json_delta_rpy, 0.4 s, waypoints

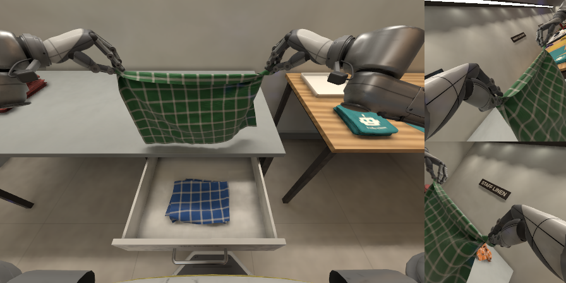R 603 -177 1156, 49 39 -78, 61 49 63, 0, tips 18 46 135, 25 57 136, 6 55 136, -11 51 131. L 602 276 1156, 44 -44 -78, -56 54 -62, 0, tips 17 -41 134, 26 -54 136, 6 -53 136, -11 -51 132. Base. Head 0 49. Camera 132 0 1364, 66 0 -75, 0 -100 0

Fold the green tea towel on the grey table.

{"right": {"position": {"x": 47.7, "y": 2.4, "z": -43.9}, "rotation": {"roll": -0.6, "pitch": 0.9, "yaw": -0.6}, "thumb": {"thumb_x": 1.9, "thumb_y": 17.6, "thumb_z": -6.8}, "index": {"index_x": -2.1, "index_y": -9.8, "index_z": -3.9}, "middle": {"middle_x": -0.5, "middle_y": -7.5, "middle_z": -3.8}, "ring": {"ring_x": 0.0, "ring_y": 0.3, "ring_z": 0.0}}, "left": {"position": {"x": 47.8, "y": 3.4, "z": -43.4}, "rotation": {"roll": 0.8, "pitch": 0.3, "yaw": 1.8}, "thumb": {"thumb_x": 1.6, "thumb_y": -18.0, "thumb_z": -6.7}, "index": {"index_x": -4.3, "index_y": 10.4, "index_z": -4.2}, "middle": {"middle_x": -0.8, "middle_y": 6.9, "middle_z": -3.5}}, "base": {"forward": -0.3, "left": 0.0, "turn_left": 0.0}, "head": {"pan": 0.1, "tilt": 0.0}}
